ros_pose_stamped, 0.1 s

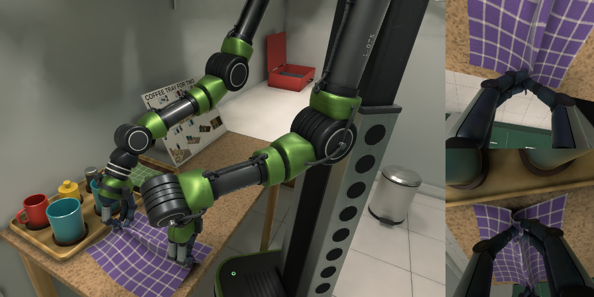R 564 87 48, 0 0 -100, -70 -71 0, 0, tips 0 -8 146, 12 5 147, -12 5 147. L 411 235 47, 1 1 -100, -54 -84 -1, 0, tips 0 14 142, 12 3 145, -12 1 142. Base. Camera 451 692 592, -22 -85 -47, -97 22 5
right_pose: {position: {x: 0.5640, y: 0.0873, z: 0.0479}, orientation: {x: 0.925, y: -0.379, z: 0.000, w: 0.001}}
right_gripper: {position: 0.0000}
right_thumb: {thumb_x: 0.0000, thumb_y: -0.0076, thumb_z: 0.1456}
right_index: {index_x: 0.0115, index_y: 0.0047, index_z: 0.1468}
right_middle: {middle_x: -0.0115, middle_y: 0.0048, middle_z: 0.1471}
left_pose: {position: {x: 0.4106, y: 0.2347, z: 0.0474}, orientation: {x: -0.959, y: 0.283, z: -0.002, w: 0.005}}
left_gripper: {position: 0.0000}
left_thumb: {thumb_x: 0.0000, thumb_y: 0.0136, thumb_z: 0.1423}
left_index: {index_x: 0.0115, index_y: 0.0032, index_z: 0.1445}
left_middle: {middle_x: -0.0115, middle_y: 0.0009, middle_z: 0.1416}
base: {forward: 0.0000, left: 0.0000, turn_left: 0.000}

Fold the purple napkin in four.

right_pose: {position: {x: 0.5625, y: 0.0828, z: 0.0638}, orientation: {x: 0.933, y: -0.361, z: 0.000, w: 0.002}}
right_thumb: {thumb_x: 0.0000, thumb_y: 0.0149, thumb_z: 0.1333}
right_index: {index_x: 0.0115, index_y: -0.0120, index_z: 0.1381}
right_middle: {middle_x: -0.0115, middle_y: -0.0136, middle_z: 0.1378}
left_pose: {position: {x: 0.4080, y: 0.2330, z: 0.0635}, orientation: {x: -0.968, y: 0.252, z: -0.014, w: 0.012}}
left_thumb: {thumb_x: 0.0000, thumb_y: 0.0012, thumb_z: 0.1371}
left_index: {index_x: 0.0115, index_y: 0.0153, index_z: 0.1376}
left_middle: {middle_x: -0.0115, middle_y: 0.0035, middle_z: 0.1400}
